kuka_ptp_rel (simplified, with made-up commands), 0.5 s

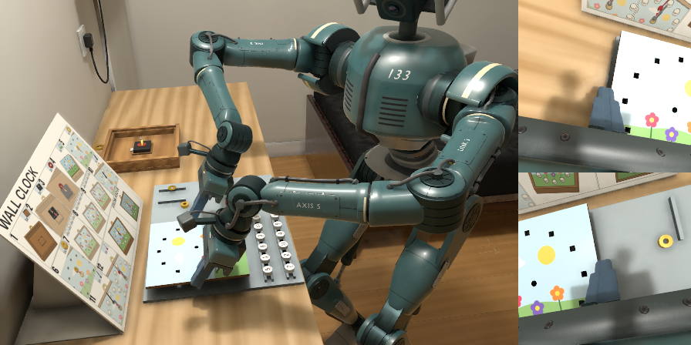R joints 100 31 -114 106 -117 76 110, 519 -154 54, 44 -22 -87, -47 -88 -2, 0. L joints 84 21 -92 75 73 -57 -151, 624 38 55, 42 -26 -87, -50 -87 2, 0. Torso joints 323. Base. Camera 914 645 690, -50 -69 -52, -80 60 -3

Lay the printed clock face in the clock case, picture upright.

R: PTP_REL {A1 2.33, A2 -2.81, A3 2.64, A4 -2.55, A5 3.59, A6 -1.69, A7 -8.57}
R: GRIP(0.3)
L: PTP_REL {A1 3.04, A2 7.62, A3 0.59, A4 9.33, A5 -2.21, A6 -4.46, A7 9.87}
